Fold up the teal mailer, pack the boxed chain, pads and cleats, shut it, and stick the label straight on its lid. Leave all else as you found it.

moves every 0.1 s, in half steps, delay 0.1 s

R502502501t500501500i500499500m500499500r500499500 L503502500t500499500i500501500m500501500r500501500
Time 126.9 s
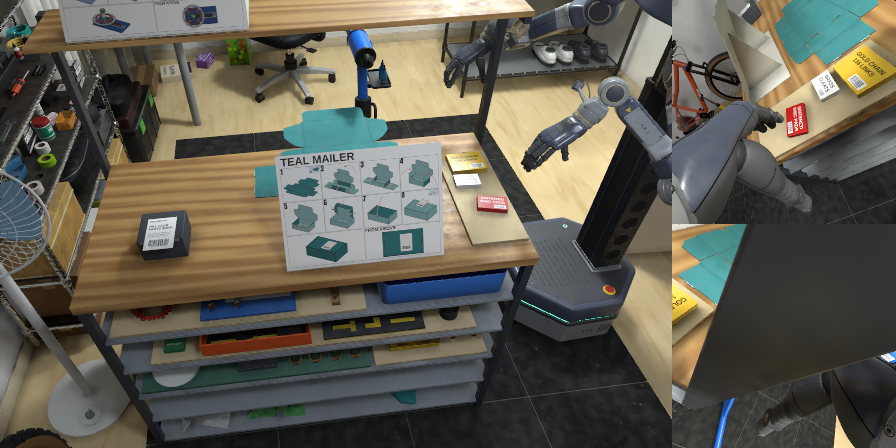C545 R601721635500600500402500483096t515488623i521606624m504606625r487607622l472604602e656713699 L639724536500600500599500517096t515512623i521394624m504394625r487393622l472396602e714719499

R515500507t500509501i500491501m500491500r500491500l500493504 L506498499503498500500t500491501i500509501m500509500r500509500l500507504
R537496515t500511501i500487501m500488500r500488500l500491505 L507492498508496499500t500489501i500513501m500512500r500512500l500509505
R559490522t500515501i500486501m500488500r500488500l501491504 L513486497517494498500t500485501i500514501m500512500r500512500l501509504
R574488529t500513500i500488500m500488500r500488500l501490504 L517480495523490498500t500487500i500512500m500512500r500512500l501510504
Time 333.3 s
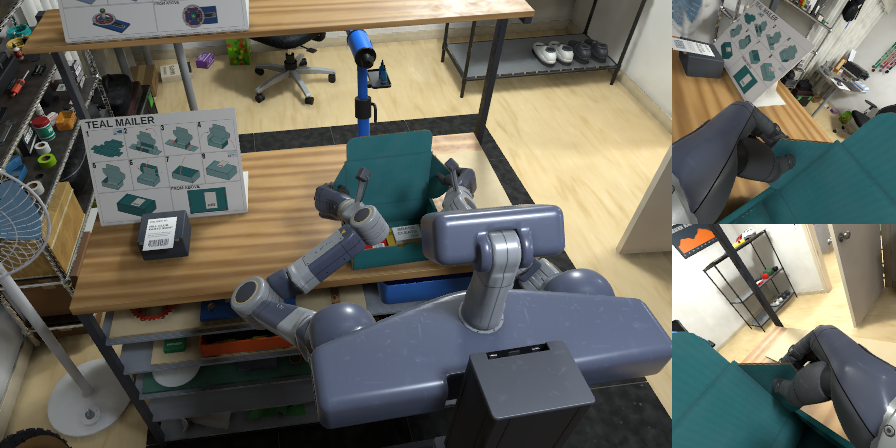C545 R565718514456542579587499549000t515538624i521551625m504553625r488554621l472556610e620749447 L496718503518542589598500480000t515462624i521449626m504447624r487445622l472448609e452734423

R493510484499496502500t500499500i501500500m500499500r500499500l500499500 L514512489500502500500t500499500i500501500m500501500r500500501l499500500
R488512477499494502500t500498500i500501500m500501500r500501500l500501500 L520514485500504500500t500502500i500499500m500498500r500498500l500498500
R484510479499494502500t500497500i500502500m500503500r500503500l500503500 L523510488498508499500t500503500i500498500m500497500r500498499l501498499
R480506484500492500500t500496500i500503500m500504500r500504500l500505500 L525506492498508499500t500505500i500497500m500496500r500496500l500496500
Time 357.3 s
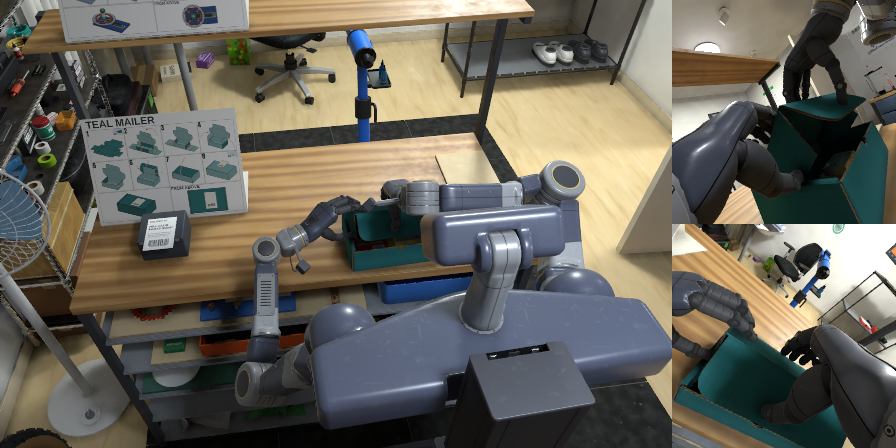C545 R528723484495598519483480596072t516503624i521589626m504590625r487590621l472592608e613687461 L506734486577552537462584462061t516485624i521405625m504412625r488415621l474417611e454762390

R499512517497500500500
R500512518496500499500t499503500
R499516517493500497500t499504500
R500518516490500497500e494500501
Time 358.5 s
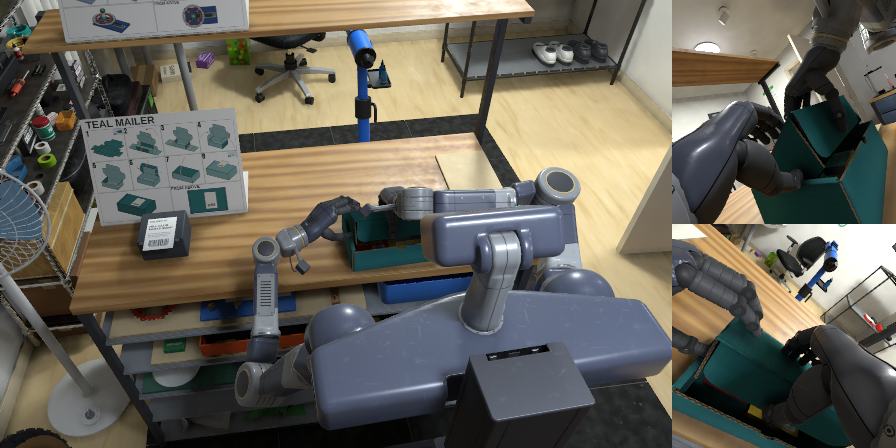C545 R528733488495598518483481597072t515504624i521590626m504591625r487587621l472589609e613692462 L506734486577552537462584462056t516484624i521411626m504414625r488414621l472412609e453762390

R503518493 Lt498522499
R503516493498500499500m500496500 Lt498523498r500499500
Lt498525498
Ri500496500 Lt498527497
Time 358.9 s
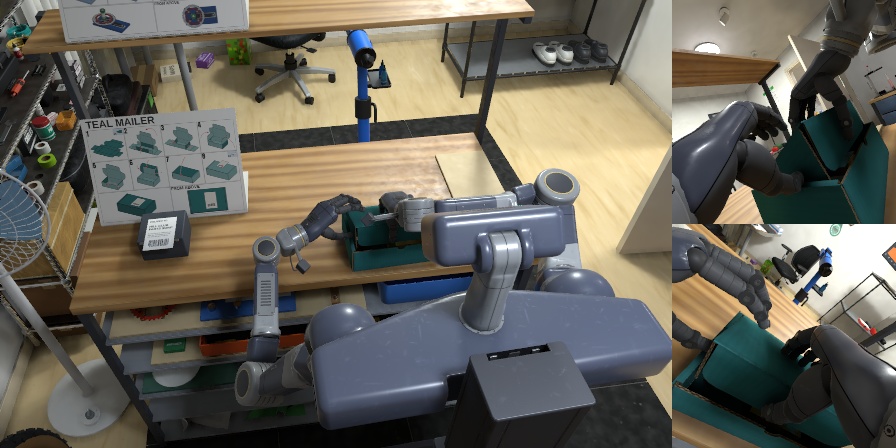C545 R528735487495597522483477596072t515504625i521590625m504591625r487586621l472587609e613693463 L506733486577552537462584462062t516487625i521410626m504410625r488408621l472407608e453762390

Lt498528496
Lt499530496
R503508497t500505500 Lt499531495
R508506491494498498500 Lt499531494
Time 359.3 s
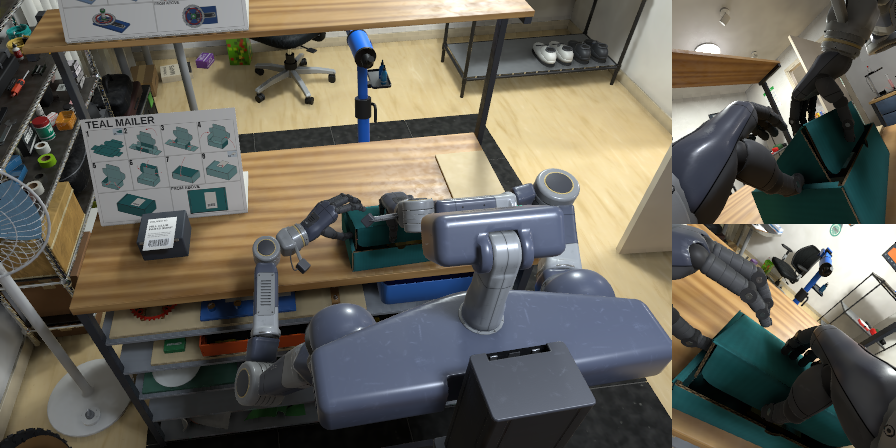C545 R528735487495597522483477596072t515504625i521590625m504591625r487586621l472587609e613693463 L506733486577552537462584462064t515488625i521410626m504410625r488408621l472407608e453762390

R514504483491496498500 Lt499532493
R516502480490496497500 Lt499531493
R518502478490498497500t499504500m500494500e514488496 Lt500528494
R516504477490498497500r500499500 Lt501525495
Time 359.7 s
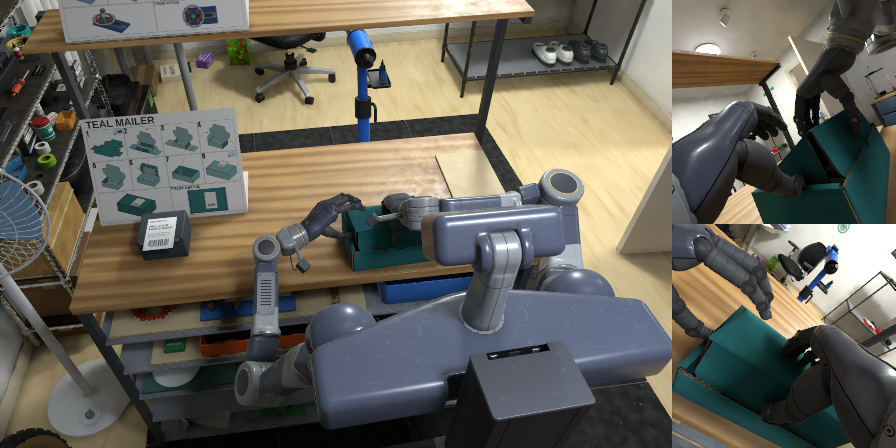C545 R531735484496598517480482596069t515507625i521590625m504592625r487585621l472587609e616692462 L506733487577552537462584462065t515490624i521410626m504410625r488408621l472407608e453762390

R515508476490496497500t500497499i499500500m500498500r500505500l500505499 Lt501522496
R516512474490496497500i500501500m499498500 Lt501520497
R513512477m499497500 Lt501519497
R507508488496498499500m499495500
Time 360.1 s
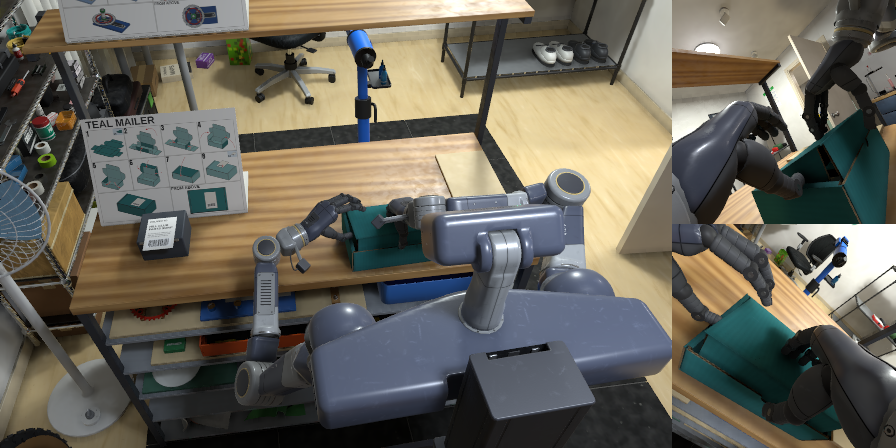C545 R534736480497599512478488597072t515505624i521591625m504593625r487590621l472592608e618692462 L506733487577552537462584462063t516488623i521410626m504410625r488408621l472407608e453762390

Ri500499500m500494500
Lt501520498
R501502498500500500500m500493500 L501502498500500500500
Rm500493500 Lt501520498
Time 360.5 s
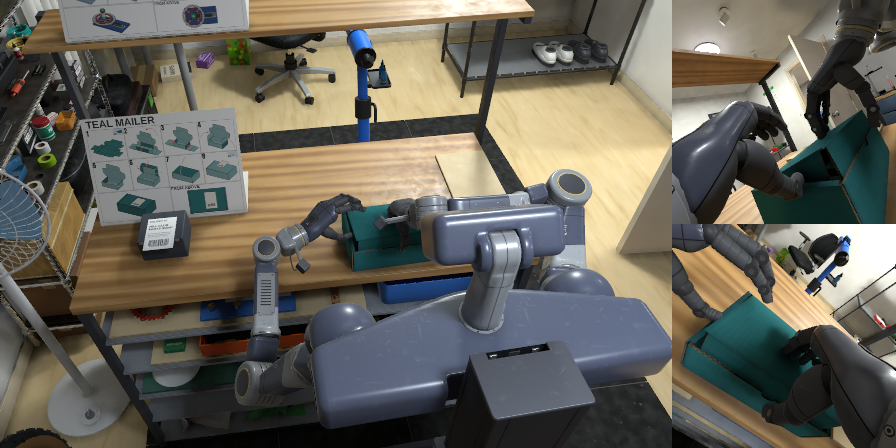C545 R534736479497599512477488597071t515504624i521590625m504591625r487590621l472592608e619692461 L506733487577552537462584462065t517490622i521410626m504410625r488408621l472407608e453762390

Rm500494500
hold
Rm500495500
R499504494
R500508490497500500500 L504516498499502502500t500515498
R503512484496500499500 L505520497
